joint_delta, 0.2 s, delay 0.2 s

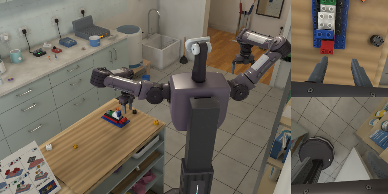R joints -9 137 13 107 -73 44 123, 421 -380 335, 0 0 -100, 0 -100 0, 110. L joints -15 108 -1 123 -67 5 -6, 349 387 117, 0 0 -100, 74 -67 0, 46. Torso joints 787. Base. Camera -1190 321 1270, 82 -3 -56, -5 -100 -2

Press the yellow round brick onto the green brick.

R500500500500500501499500 L232634716604607447711500 B500500500
